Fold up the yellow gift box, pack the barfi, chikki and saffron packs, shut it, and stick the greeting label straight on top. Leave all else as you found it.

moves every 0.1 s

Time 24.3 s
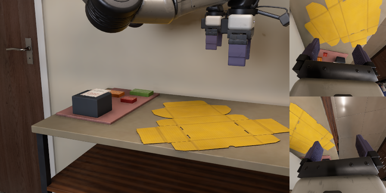C516 R554537457500600500463500407094e480500423 L560543562500600500463500407094e488511597

hold
R500502500 L500502500
R500507500e500507500 L500507500e500507500
R500515500e500516500 L500515500e500516500
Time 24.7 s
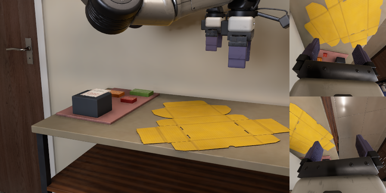C516 R554539457500600500463500407094e480501423 L560545562500600500463500407094e488511597

R500522500e500522500 L500522500e500522500
R500526500e499523501 L500526500e499523499
R500526500e499522501 L500526500e499522499
R500523500e500522500 L499524500e499521500
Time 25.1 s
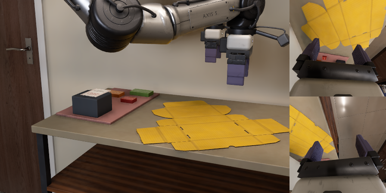C516 R554550457500600500463500407094e480511424 L560555562500600500463500407094e487521596

R500522500e500522500 L500522500e500521500
R500521500e500521500 L500521500e500521500
R500521500e500521500 L500520500e500521500
R500520500e500521499 L500521500e500521500
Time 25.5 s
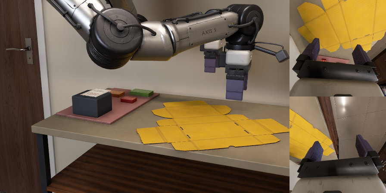C516 R554559457500600500463500407094e480519424 L560564562500600500463500407094e487530597

R500520500e500521499 L500520500e501521500
R500520500e500521500 L500520500e500521500
R500520500e500521500 L500519500e501521500
R500515500e501520499 L500515500e502520501
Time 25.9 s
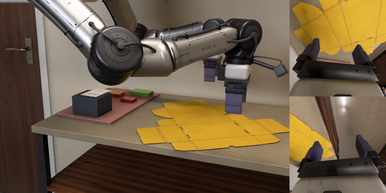C516 R554567457500600500463500407094e480528423 L560573562500600500463500407094e487538597

R500508500e501513499 L500508500e502513501
hold
hold
hold
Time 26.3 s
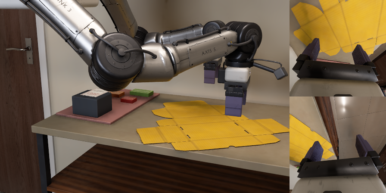C516 R555568457500600500463500407094e481531423 L560574562500600500463500407094e488542597

hold
R499504485499500497460 L498507492503500487460
R499508468497500493460 L495511483505501473460
R497513450494499485460 L484511472497504464460
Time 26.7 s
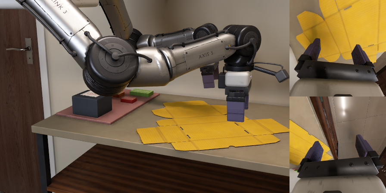C516 R554570448507600497463500407089e478533419 L559576557524597503463512408085e481544597

R497515447491496478500 L478503467486508462460
R500514463489489470466 L472491466473511471500
R504511484488482465500 L468481466463512486500
R507507501492476464500e462510472 L470475472461509506500
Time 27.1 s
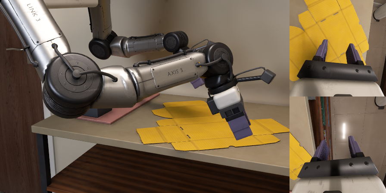C516 R555575436550586488481497402053e462539404 L547572544549578461452487413050e456544602

R507505507497472467500e466505472 L473473475465505524500
R504502508503468475500e474496469 L476473474474501539500e531490515
R500499508506467483500e486486465 L477473473483498549500
R497496507507471495500 L478477473496494551500
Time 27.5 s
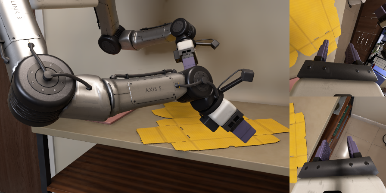C516 R555576439573565519524501403050e451538391 L536561534506577437477439424050e464539608

R495495504506477507500 L478483472509491547500
R494494501501484520500 L477492471521487538500
R492494499495489531500 L476502470529484527500e545504476
R489492499489493537500 L473514469534480511500e534506474
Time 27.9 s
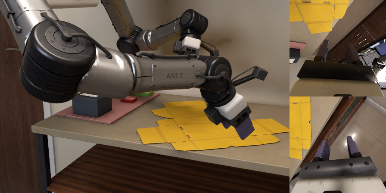C516 R552574439544584531542511410050e461523382 L527560521477590462519466408050e484541600

R487489497484496539500 L471523470536479496500e521512468
R485488496481499536500 L472524475528482486500e511511475
R486488495481500531500 L477519482518487483500e503508484
R492491498487501519500 L487511493509493488500e499504493
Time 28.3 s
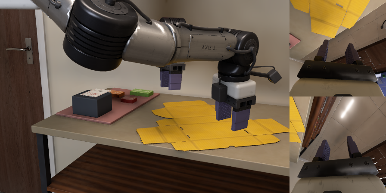C516 R546570438501600509539508408050e478512387 L516569512501600493538493408050e490545590

R497495500 L495504497
hold
hold
hold
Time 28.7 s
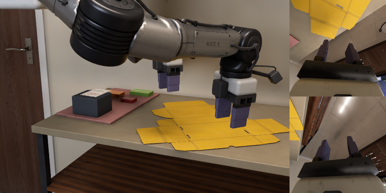C516 R546569437498600507538507408050e480511389 L516569512503600494538493408050e489545589

hold
B501500502
B503500507
B505500514
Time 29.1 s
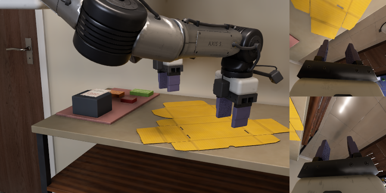C516 R547569439498600507539507408050e482510389 L516569513502600494539493408050e489545590

B509500523
B512500531
B516499539
B519498545
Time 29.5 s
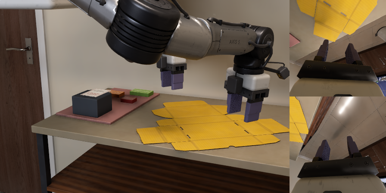C516 R558569448497600506547507412050e495510392 L519569519503600494548493412050e486545593

R500500500 B522498552
B525497559
B528495565
B531493569
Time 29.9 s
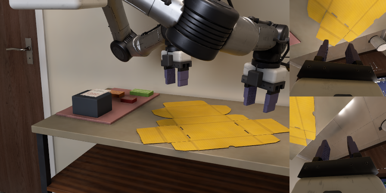C516 R574569467496600506562507422050e521510401 L524569530504600495562493422050e478545596

B533491574
B535488578
B536486582
B537483585
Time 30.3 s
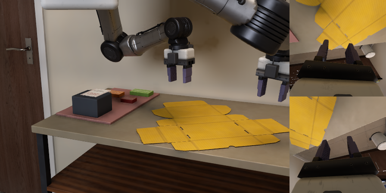C516 R591569491495600504578507438050e553510415 L528569541505600496578493438050e468545596

B537480586
B536477587
B535475588
B534473588
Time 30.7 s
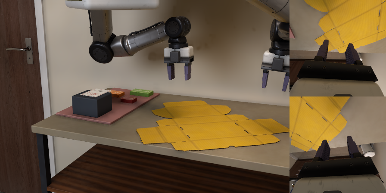C516 R602569518494600503591507459050e584510435 L528569550506600497591493460050e457545589

B531472585
B528471583
B525470581
B521471578
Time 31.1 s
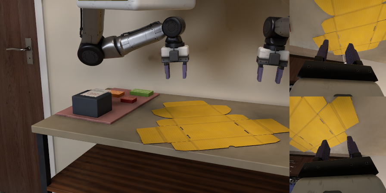C516 R604569541493600501598507482050e608510457 L525569555507600499598493483050e447545576

B518472574
B516473569
B513475564
B510477558
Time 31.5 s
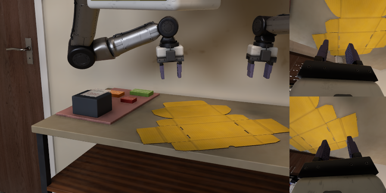C516 R601569557493600500600507502050e621510476 L520569555507600500600493503050e439545560

B508480552
B506483545
B504486538
B503489530
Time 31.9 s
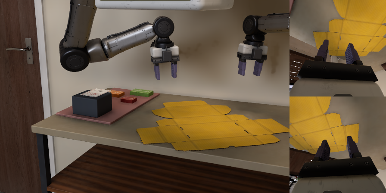C516 R595569566493600499599507514050e626510490 L516569554507600501599493515050e435545548

B503491522
B501494514
hold
hold
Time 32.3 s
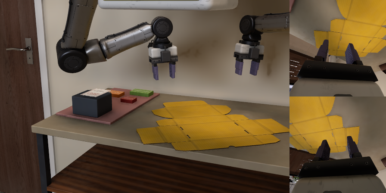C516 R593569568493600499598507518050e627510494 L514569553507600501598493518050e433545544

hold
hold
hold
hold
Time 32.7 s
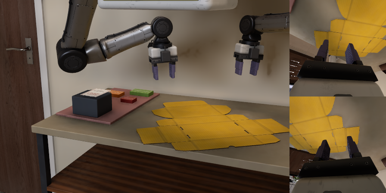C516 R593569568493600499598507518050e627510494 L515569553507600501598493518050e433545544

hold
R499517499 L499517498
R499535497 L499535496
R497551494500499500500 L497550494
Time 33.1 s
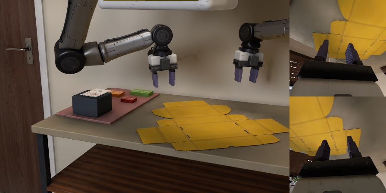C516 R593578567493600499598507518050e625514493 L514579553506600501598494518050e432546541

R497555495500499500500 L497554494
R497556497 L498555495
R498553497 L499553496
R498547498 L500548498e503505491
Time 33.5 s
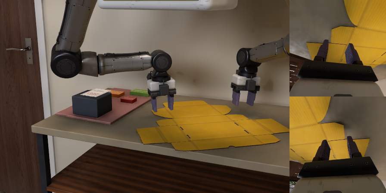C516 R592601566493600498598507519050e617523493 L514601551506600501598494518050e431548535

R498540499 L502540499500499499500e505504494
R498528500 L502528501
R499518499 L501517500
R500508499 L501508500
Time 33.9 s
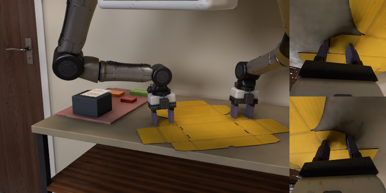C516 R592612565493600499598507519050e609528495 L514612551507600501598493519050e433550533

hold
R500501501500499500500
hold
hold
R497500500 L502501500
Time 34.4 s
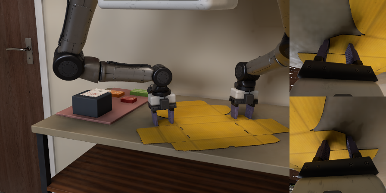C516 R592612565494600499598507519050e609528495 L514612551507600501598493519050e433550532

R495500500 L504500501
R494500500 L506500501
R495500499 L506500501
R495499499 L505499501
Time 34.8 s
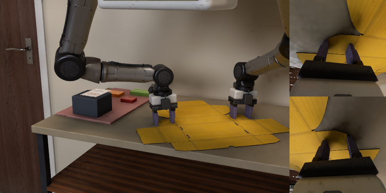C516 R591612565494600499598506519051e609528495 L515612551506600501598494519051e434550533

R495498499
R495495500 L505494501
R494491500e506495500 L505490501
R493487499 L506486502
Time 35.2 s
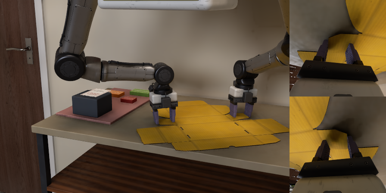C516 R590609565494600499598506519051e610527495 L515610551506600501598494519051e434550533

R491484499 L508483502
R488483498 L511481503
R485483498 L513481503
R482483496499500504500 L517482504501500496500
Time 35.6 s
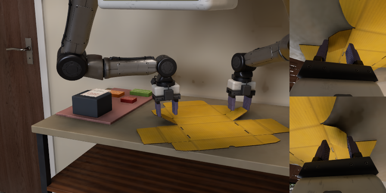C516 R588602565495600499598505519051e614525494 L518603551505600501598495519051e435550534

R478484496499500506500 L521483505502500494500
R473486495498500509500 L526485506502500491500
R470490494498499511500 L530488507503500489500
R466496493498499512500 L533495507503500488500
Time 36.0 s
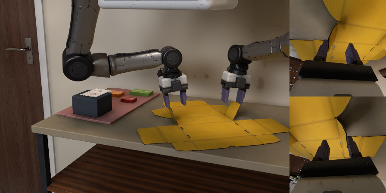C516 R579595563486599497597515519051e616524493 L527595553515599503597485520050e440551535

R463502492498500512500 L533503507503501488500
R461512491498500513500 L530514506503501488500
R464522492498499513500 L524523505502500489500e511505497
R473532493498499511500 L515530503502500492500
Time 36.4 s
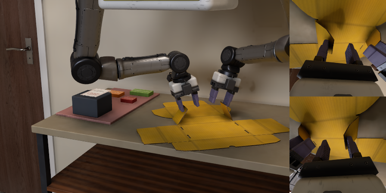C516 R566599561472596494594529518050e612528492 L540600555529596505594471519050e446553535

R484532496499500508500 L512523504502500493500
R495522499500500504500e487505501 L509521502
R498519499e490503502 L503519501
R498511500 L500512500
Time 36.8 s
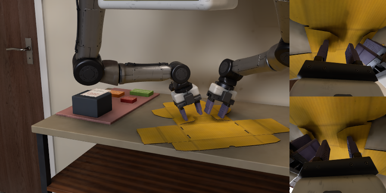C516 R563608560467594493592534518050e605532493 L543608556533594507592466518049e449554533

R500502500 L499502499
R501487500501500498500 L498487499500500502500
R503470500501500496500 L496470498499500504500
R509455500502500493500 L494456497498500506500
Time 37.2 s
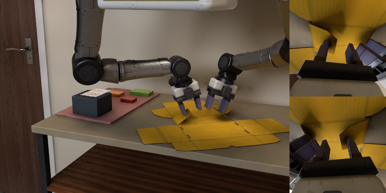C516 R564600560470595494594530518050e609531492 L541600556530595506594470518050e448554534

R516453499502500492500 L488453494498500508500
R531467494501500492500 L475466483498500508500e485495504
R546485489501500493500 L461484471498500508500e472494494
R554498485501500493500 L454497463498500508500e463494486
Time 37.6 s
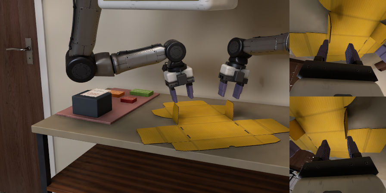C516 R578588557482598497596519519050e620524488 L529588548519598503596481519050e442552535

R556502484501500494500 L454501462499500507500
R557505486501500494500e526488478 L454505464499500506500
R556508486501500495500 L455509464499500506500
R553514484501500495500 L458515464499500505500
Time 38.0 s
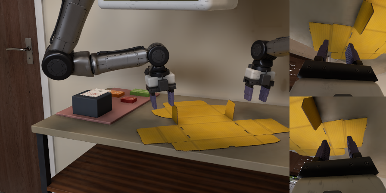C516 R602591551489599498598511519050e631519479 L510591533510599502598489519050e426548527

R550519483 L461519464499500503500
R544520484500500497500 L465519467499500503500e470485483
R535516488 L472516474
R521509493 L484509486
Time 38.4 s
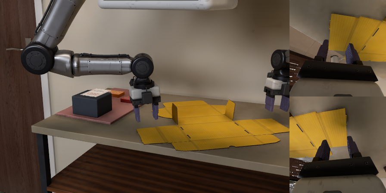C516 R618598544493600498598507519050e635519472 L497598521507600502598493519050e414543520

hold
R501501500 L500500500
hold
hold
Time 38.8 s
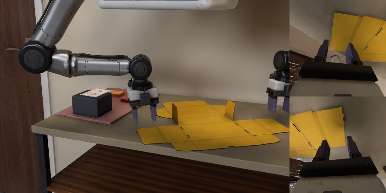C516 R619598544493600498598507519050e635519471 L497598520507600502598493519050e412542519

hold
R499509500 L501510500
R499519500 L501519500
R498526500 L501526500
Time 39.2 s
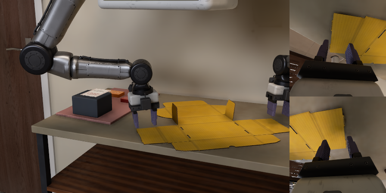C516 R619603544493600498598507519050e634521472 L497603520507600501598493519050e413543518

R498527500 L501527500
R498523500 L502523501
R498516500 L502516500
R498508499 L503508500
